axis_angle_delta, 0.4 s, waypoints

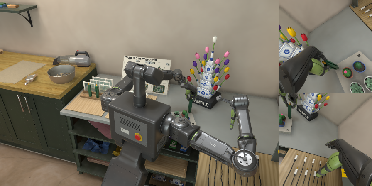R 333 -419 254, 0 0 -100, 100 0 0, 96, tips 15 -12 123, 21 106 124, 4 106 125, -13 107 122, -28 104 102. L 567 -82 149, 1 -2 -100, -56 83 -2, 6, tips 16 -32 124, 15 -61 125, 7 -45 63, -10 -43 56, -22 -42 51. Base. Camera -782 -531 1065, 71 47 -53, 54 -84 -1

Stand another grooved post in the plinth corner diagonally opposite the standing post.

right position: 0.0 0.0 0.0
left position: 0.0 0.0 -0.6; gripper: 0.0; thumb: 0.1 -1.4 -0.4; index: 0.2 1.3 -0.5; middle: 0.0 0.0 0.0; ring: 0.0 0.0 -0.1; little: 0.1 0.1 0.0
base: 0.0 0.0 0.0
